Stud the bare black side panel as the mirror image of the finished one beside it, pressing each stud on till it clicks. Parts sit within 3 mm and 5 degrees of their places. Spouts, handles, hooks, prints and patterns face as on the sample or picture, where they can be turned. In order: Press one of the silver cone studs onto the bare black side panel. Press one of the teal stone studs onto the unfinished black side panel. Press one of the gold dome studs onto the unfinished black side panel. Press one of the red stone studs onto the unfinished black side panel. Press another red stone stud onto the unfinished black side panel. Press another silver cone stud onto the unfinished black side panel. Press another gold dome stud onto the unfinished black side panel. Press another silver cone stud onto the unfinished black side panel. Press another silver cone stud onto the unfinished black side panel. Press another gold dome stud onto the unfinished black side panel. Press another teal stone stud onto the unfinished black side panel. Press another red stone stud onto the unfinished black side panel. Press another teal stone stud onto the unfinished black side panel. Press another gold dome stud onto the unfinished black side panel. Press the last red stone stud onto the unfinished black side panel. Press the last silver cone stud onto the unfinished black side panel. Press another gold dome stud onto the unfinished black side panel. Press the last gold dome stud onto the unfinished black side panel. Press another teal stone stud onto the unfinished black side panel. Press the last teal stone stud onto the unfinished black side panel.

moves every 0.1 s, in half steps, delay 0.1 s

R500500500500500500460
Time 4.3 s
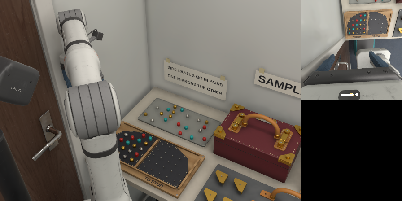C540 R441679474500600500586500449110e466617384

R507508508500500500460
R516518521500500500460
R530536540
R541550557500502500460
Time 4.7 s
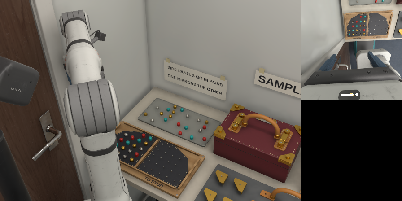C540 R443682477500600500586500449096e465617385

R551560567500502500460
R553562570500502500460
R553562570502500499460
R552560569502500499460
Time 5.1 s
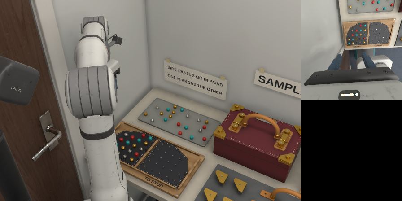C540 R454694490500600499585500448060e464617398

R552560569502502499465
R553562570
R553562570
R552560569
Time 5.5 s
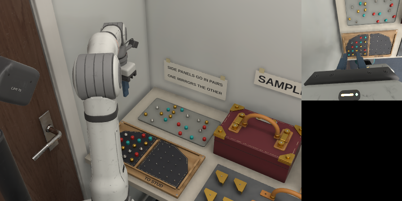C540 R466708505500600500585500447024e464620414

R552560569
R550562570500502500500
R552562569
R552562569
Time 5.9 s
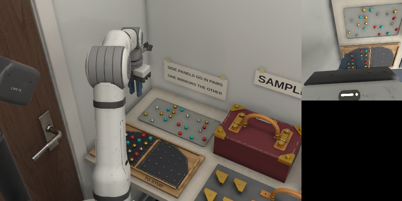C540 R477721520500600499585500447020e468627431

R551562567
R551562567503502500500
R548564564
R543564555
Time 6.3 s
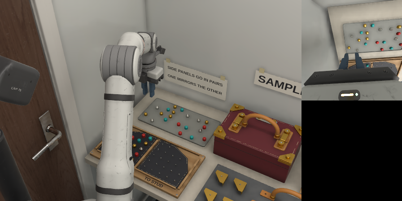C540 R488734534500600500584500446020e473637448

R531556542
R518542524
R509524511
hold
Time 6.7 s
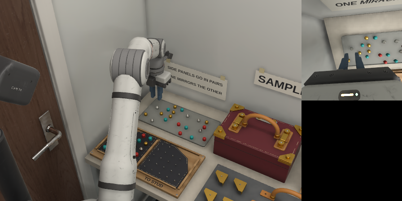C540 R494745541500600500584500446020e478646458

R500502500
hold
hold
R499504498
R499518498e498518501
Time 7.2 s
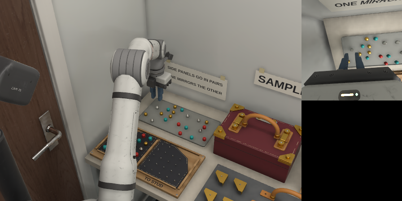C540 R494746542500600500584500446020e478647459

R500532500e498536501
R500538500e500542500
R500526500e499530498
hold
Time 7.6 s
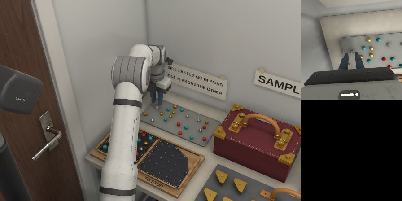C540 R494753541500600500584500446020e478653459

hold
hold
hold
hold
R500516500
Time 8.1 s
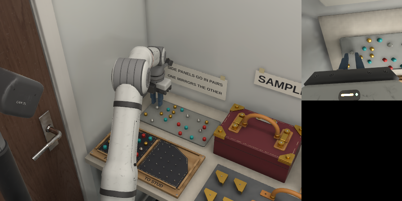C540 R494753541500600500584500446020e478654459

R500530500499502498500
R500532500
R499520498500500500500
R499508498
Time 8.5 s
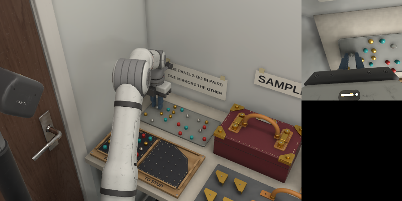C540 R494758542500600500584499445020e478656460

hold
hold
hold
R500500500500500500480
hold
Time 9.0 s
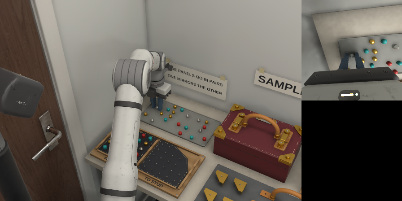C540 R494759541500600500584500445020e478657461

hold
hold
R500490500
R500470497
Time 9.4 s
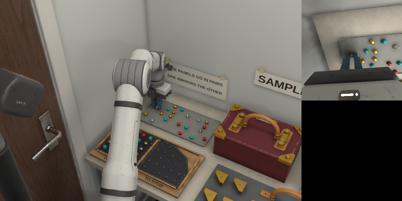C540 R494759542500600500584500445012e478657461

R499454480
R498446449
R496456422
R495474403
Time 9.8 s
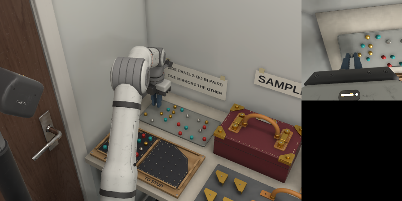C540 R493751537500600500584500445012e477651455

R495492396
R495498393
R495500393
R495500396
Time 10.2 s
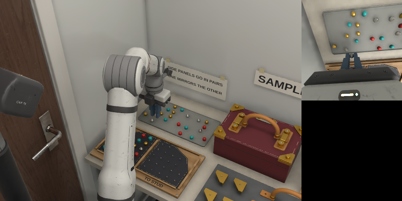C540 R492748516500600500584500445012e475639439

R495500396
R495500396
R496500398
R495500406
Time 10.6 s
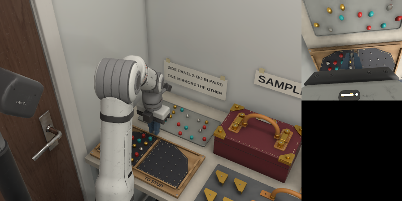C540 R491748494500600500584500445012e473631423

R496500422
R497502444
R499502469
hold
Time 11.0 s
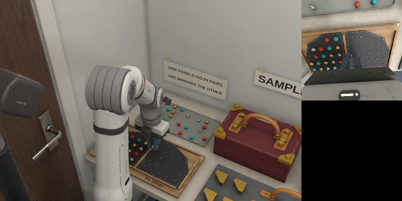C540 R490748477500600500584500445012e471627410

hold
hold
hold
R500516500
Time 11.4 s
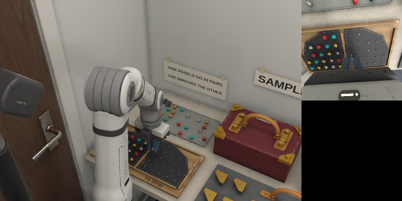C540 R490748475500600500584500445012e471627409

R500532500
R500536500
R502528499
R502526499
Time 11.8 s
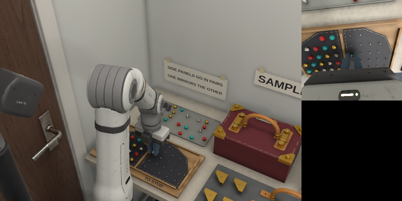C540 R490753476500600500584500445012e472628413

R500524500
R500512500
R500506500500500500500
R500502500
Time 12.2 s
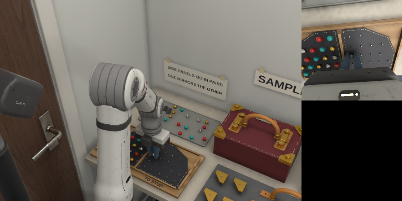C540 R490756475500600500584500445013e473628416

hold
hold
R500500500500500500510
R500498500500500500505
R500494500
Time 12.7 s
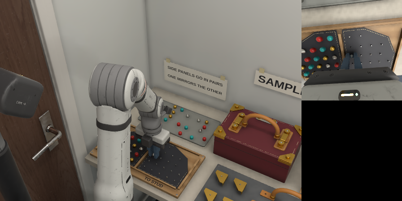C540 R490756475500600500584500445012e472628415

R498490501
R500482500
R500476500
R500482500
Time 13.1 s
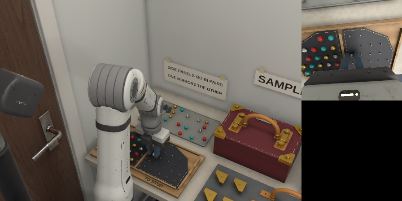C540 R490754475500600500584500445017e472628414

R500494500
hold
hold
R499502498500500500483
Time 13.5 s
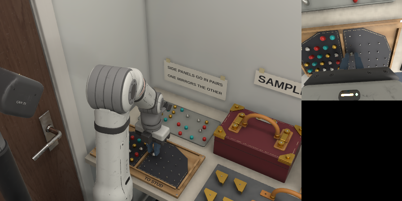C540 R490752475500600500584500445017e472627412

R500504500
R500508500
R500512500
R499522498
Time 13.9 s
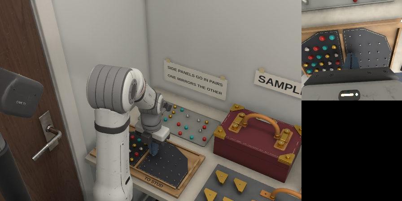C540 R490752475500600500584500445000e472627412

R500530500
hold
R500524500
R500508500
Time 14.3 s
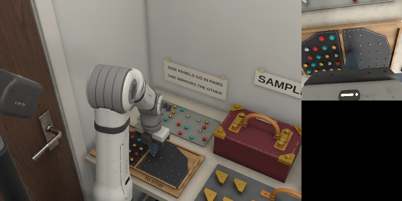C540 R490753475500600501584500445000e472627413

R499494498
R500492500
hold
R500498500
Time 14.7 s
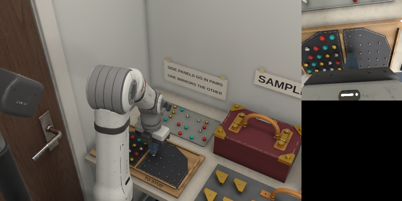C540 R490752475500600500584500445000e471627412

hold
hold
hold
R504492517500500500520
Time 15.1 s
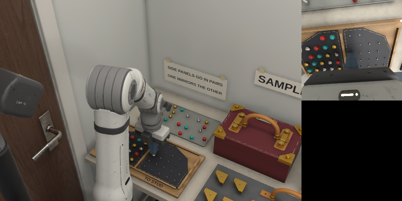C540 R490752475500600500584500445000e471627412

R509486537
R515490566
R521494588
R525498602
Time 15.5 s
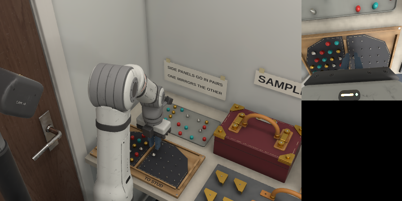C540 R492750483500600500584500445019e473628416

R524500604
R524502604
R523502602
R522508595
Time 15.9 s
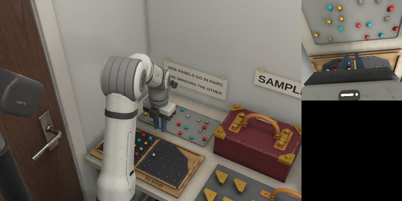C540 R497750504500600500584500445020e477635432

R520516584
R514522559
R509522532
R502512511
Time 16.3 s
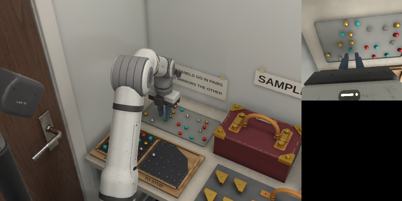C540 R501753522500600499584500445020e480644446

hold
hold
hold
R502512499
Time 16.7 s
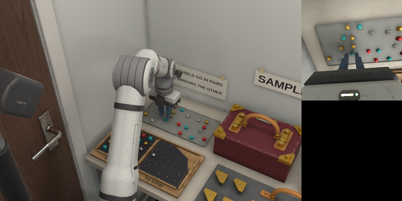C540 R501754523500600500584500445020e480645448

R502524499
R502526499
R500516500
R500506500
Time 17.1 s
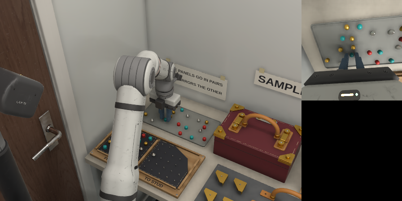C540 R502758523500600500584500445020e481646449

R500502500
hold
hold
R500498500500500500480
hold
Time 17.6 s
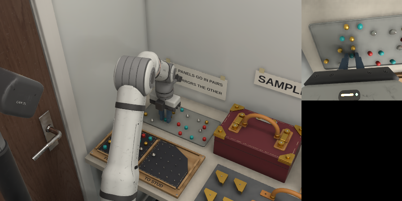C540 R502759523500600500584500445020e481647449

hold
R500500500
R500496500
R499480498
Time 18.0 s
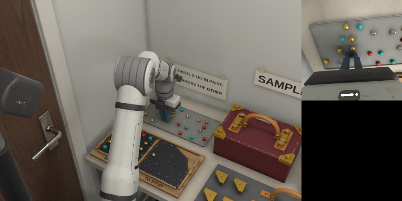C540 R502759523500600500584500445013e481647449

R498460491
R496448461
R494450429
R491468402
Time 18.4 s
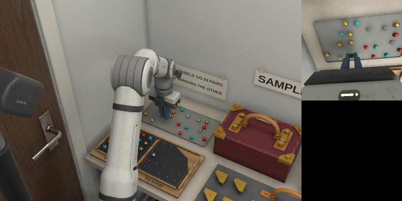C540 R501751518500600500584500445013e480643444

R491488392
R490500394
R491502404
R494504429
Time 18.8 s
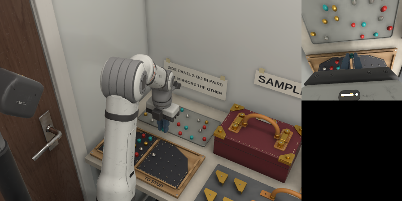C540 R499748496500600501584500445013e477633427

R496506456
R497506479
hold
hold
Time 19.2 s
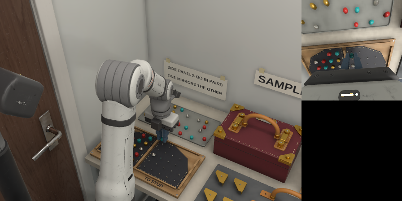C540 R498749488500600500584500445013e475630420

hold
hold
R498512501
R498526501
R500530500
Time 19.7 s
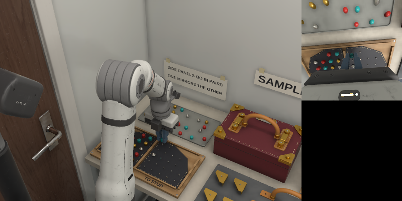C540 R498751488500600500584500445013e475630421

R500528500
R500528500
R500528500
R500514500
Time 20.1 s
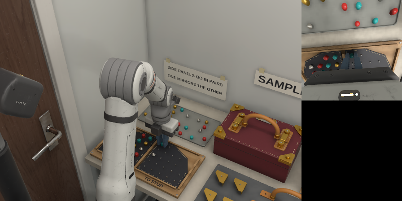C540 R498756488500600500584500445013e477632425

R500506500
R500504500
hold
hold
R500502500500500500510
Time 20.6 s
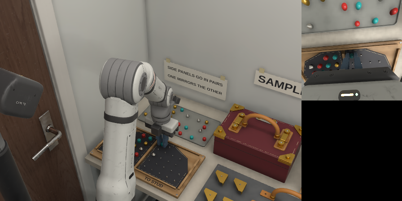C540 R498756488500600500584500445013e477632425

R500500500500500500507
R500498500
R500494500
R501480502
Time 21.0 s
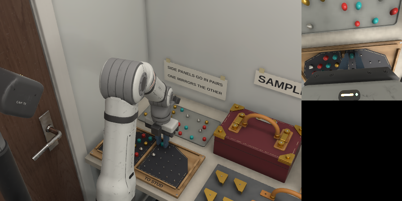C540 R498756488500600500584500445020e477632425

R502468511
R511468543
R520478578
R524490598
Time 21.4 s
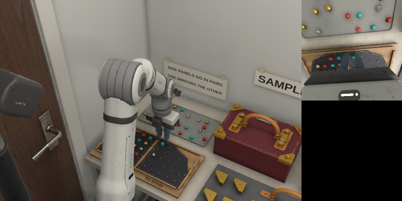C540 R499750494500600500584500445020e476632424

R524496601
R523500599
R526502600
R526502600
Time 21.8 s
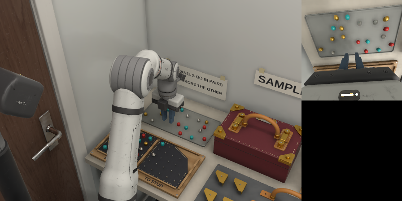C540 R505749515500600500584500445020e480639439

R524502598
R522508592
R520516581
R513522555
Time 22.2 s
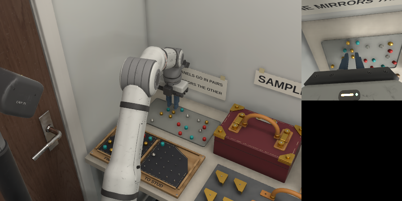C540 R510751535500600500584500445020e484651453

R508522530
R504512510
hold
hold
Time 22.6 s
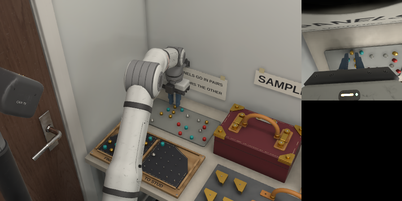C540 R512755541500600500584500445020e486658460

hold
R500512500
R500524500
R500524500
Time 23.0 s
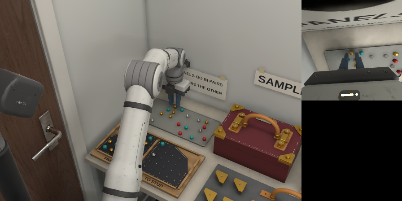C540 R512756541500600500584500445020e486658460

R500516500
hold
hold
hold
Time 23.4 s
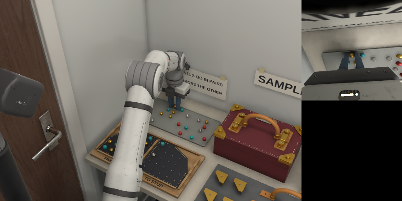C540 R512759541500600500584500445020e487659461

R500500500500500500480
hold
hold
hold
R500496500
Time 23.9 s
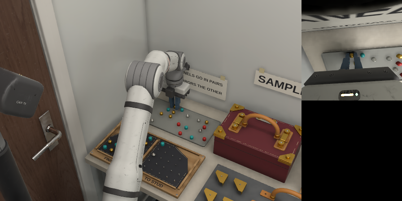C540 R512759541500600500584500445013e487659461

R500478497
R498458491
R493446461
R489448430
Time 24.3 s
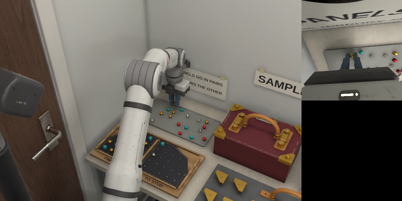C540 R511753540500600500584500445013e486657459

R485466404
R485486394
R482498391
R482498391
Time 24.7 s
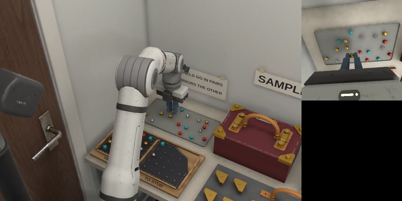C540 R508748520500600501584500445013e483644445

R482500391
R483500393
R482500391
R482498391
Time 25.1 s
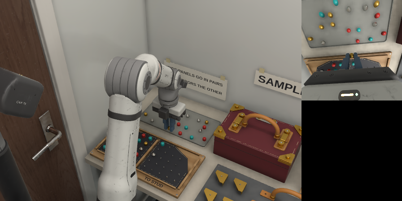C540 R504748497500600501584500445013e479634428

R482498391
R483500393
R485502397
R485504407
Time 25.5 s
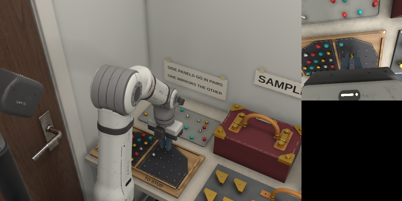C540 R500748474500600501584500445013e474627411

R488504431
R493506456
R499504480
R499502493
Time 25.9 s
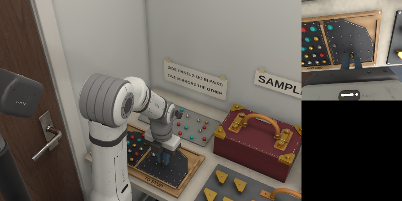C540 R498749461500600500584500445013e470625400

hold
hold
R501512502
R501526502
R501530502
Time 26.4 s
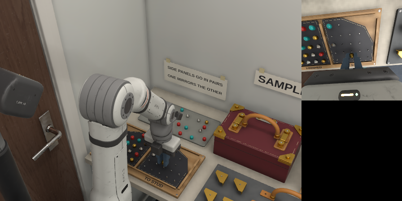C540 R498750460500600500584500445013e470625400

R500528500
R500528500
R500528500
R500512500
